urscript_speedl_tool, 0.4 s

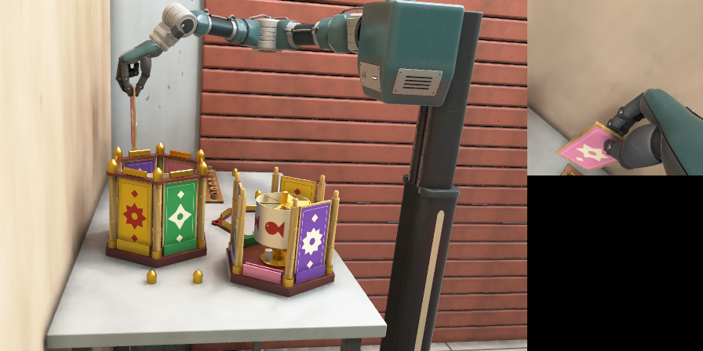R -329 198 1383, -8 100 0, -95 -8 -31, 0, tips 15 39 124, 23 53 126, 7 54 125, -10 42 57, -21 40 52. Base. Camera 514, 2 28 96, 100 -7 0

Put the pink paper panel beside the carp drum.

speedl(in_tool([0.192, 0.001, -0.127, 0.01, 0.00, -0.30]), a=5)
rq_move(255)
set_thumb([0.000, 0.000, 0.000])
set_index([0.000, 0.000, 0.000])
set_middle([0.000, 0.000, 0.000])
set_ring([0.000, 0.000, 0.000])
set_little([0.000, 0.000, 0.000])
set_base([0.000, 0.000, 0.000])
